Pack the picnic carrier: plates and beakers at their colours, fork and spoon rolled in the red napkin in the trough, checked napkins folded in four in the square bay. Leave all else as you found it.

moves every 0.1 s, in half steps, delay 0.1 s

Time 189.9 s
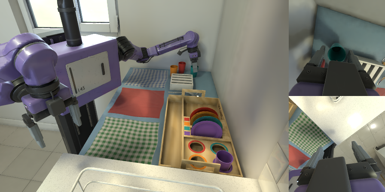C532 R442586339500600500435500424094e361548326 L586632538521598498490500401073e495605542

L500500500500500500496
L500500500500500500496
L500500500500500500496
L500500500500500500496
L500498500500500500496
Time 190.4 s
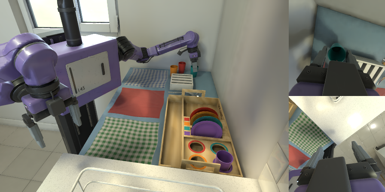C532 R442586339500600500435500424094e361548326 L586632538521598498490500401062e495605542

L500498500500500500496
L500500500500500500496
L500500500500500500496
L500500500500500500496
hold
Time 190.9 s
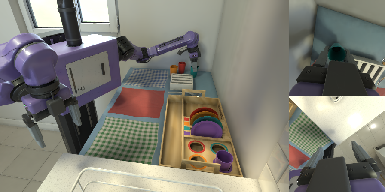C532 R442586339500600500435500424094e361548326 L586632538521598498490500401053e495605542

L500500500500500500496
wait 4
L500488500
L500474500
L500452500
L498436498e514474507
L497420486e518468507
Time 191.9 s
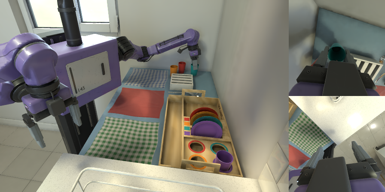C532 R442586339500600500435500424094e361548326 L586626538521598498490500401052e496602543

L493408472
L492398456
L489396443500502502500
L486410421500510502500
L483432403500518502500
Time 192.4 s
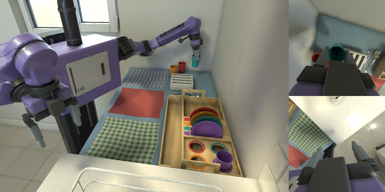C532 R442586339500600500435500424094e361548326 L585608531521598498490500401052e500595544

L479456387500528500500
L478474379500532500500e522484493
L476484375498536500500
L476488373498538502500
L474488371498538502500
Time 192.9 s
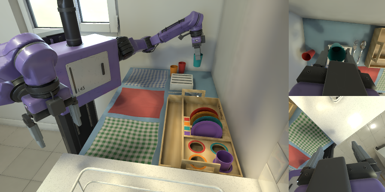C532 R442586339500600500435500424094e361548326 L581600508520598494470501405052e504588544

L474488371500538502500
L474488371500538500500
L474488373498538500500
L476490373498538500500
L476488373498538500500
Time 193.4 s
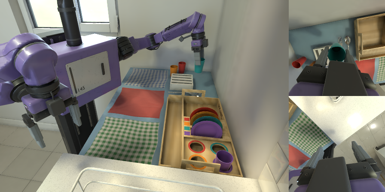C532 R442586339500600500435500424094e361548326 L576597479517598489444500417052e514581540

L476490373498538500500
L476488371498536500500
L476490371498536500500
L480490371500538500500
L482492371500538500500
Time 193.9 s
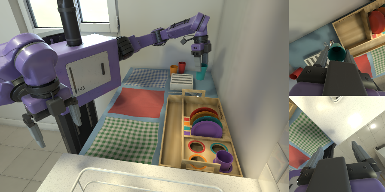C532 R442586339500600500435500424094e361548326 L571595456514598485426500432052e523573533

L486494371498538500500
L490496371498538500500
L494498372498538500500
L496498370498538500500
L496500370498538498500
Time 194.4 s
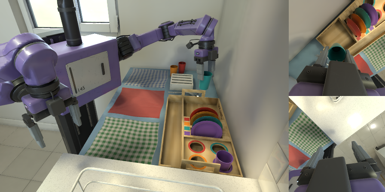C532 R442586339500600500435500424094e361548326 L569595430509598483411500455052e534561517

L496498370498538498500
L496498370496538498500e529476391
L498498370496536500500e523484387
L498500370498536500500e518492383
L498500370498536498500
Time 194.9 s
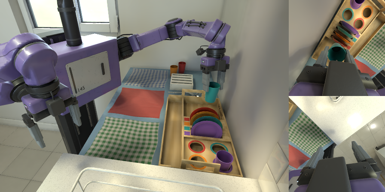C532 R442586339500600500435500424094e361548326 L568594401503598480402499482052e541553490

L496500370498538498500
L498500370498538498500
L498500372498538498500
L498504378498536498500
L499514388498532498500e470526374
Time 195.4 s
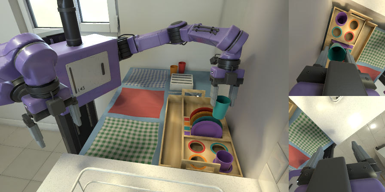C532 R442586339500600500435500424094e361548326 L568595377498598481400499506052e541552469

L500536420498522498500e478532415
L502556456
L505570484
L506574496
L504574500498500500500
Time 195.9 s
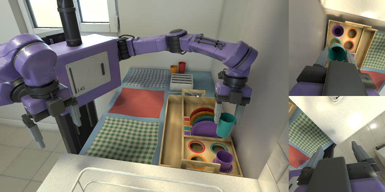C532 R442587339500600500435500424094e361548326 L568604364496598480402500518052e537558452

L502572498498500500506
L502564498
L502550498
L502530500500500500500
hold
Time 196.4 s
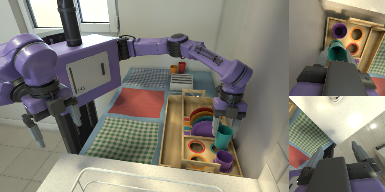C532 R442586339500600500435500424094e361548326 L568617364496598480402500518052e539563453

hold
hold
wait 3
L500504502
L500508504e504512506
L502514508
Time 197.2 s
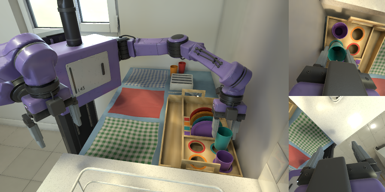C532 R442586339500600500435500424094e361548326 L568618364496598480402500518052e539564453

L502518510
L502522508
L500528504
L500530500
L500530498
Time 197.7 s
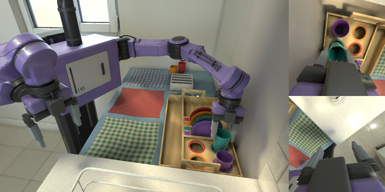C532 R442586339500600500435500424094e361548326 L569623365496598480402500518052e540566455

L500530498
L500530500
L500526500
L498520500
hold
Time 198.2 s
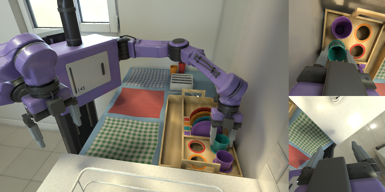C532 R442586339500600500435500424094e361548326 L569629365496598480402500518052e540568454

hold
L500502500
hold
hold
hold
L500498500500500500510
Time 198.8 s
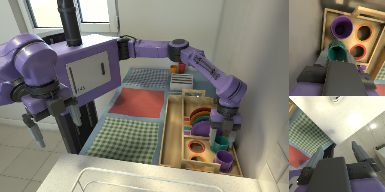C532 R442586339500600500435500424094e361548326 L568630365496598480402500518052e540569454

hold
hold
L500500500
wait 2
L500486500
L500472500
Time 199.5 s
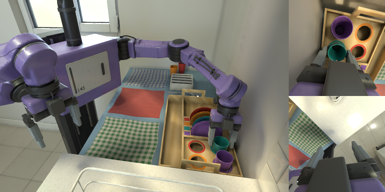C532 R442586339500600500435500424094e361548326 L568630365496598480402500518062e540569454

L500448500
L500432504e500478504
L497412512
L495402524
L494400544500496500500
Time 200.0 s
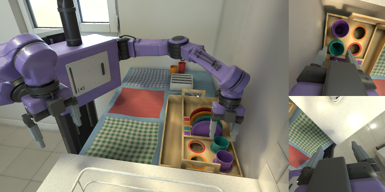C532 R442587339500600500435500424094e361548326 L568619365496598480402500518062e540565455

L495410564502490500503
L496436590504478502500
L499464608506468502500e515478603
L498486622506462502500
L500498626506460502503
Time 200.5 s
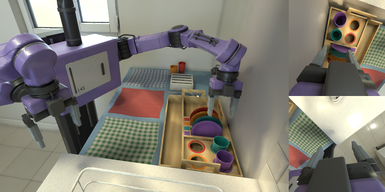C532 R442586339500600500435500424094e361548326 L567603381499598481400500506065e543556474

L498500628506460502500
L498502628508460504500
L498502628508458504500
L498502628508458504504
L498502628508458502500e475518605
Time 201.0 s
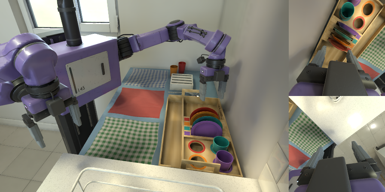C532 R442586339500600500435500424094e361548326 L567603407503599484403499477072e541555498

L498502628508460502500e471528601
L498502628508460502500
L498502628508458502503
L494502628508458502500
L492504628506458504500
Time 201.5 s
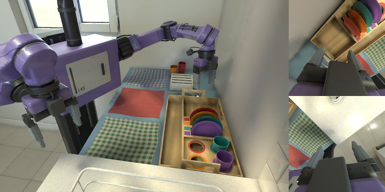C532 R442586339500600500435500424094e361548326 L567603433506599490413500450075e533562518

L488506628506460504500
L486508625504462502500
L482510625504464502500
L480510623502464502500
L478512623502464502500
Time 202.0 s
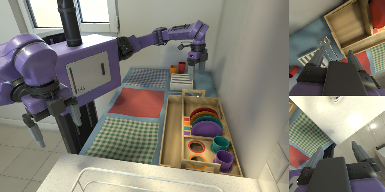C532 R442586339500600500435500424094e361548326 L564603456506600493428500431075e524572531

L476512623502464500500e419564554
L474514625502464500500
L474512625502464500500
L474512625502464502500
L474512625502464502500e402520539
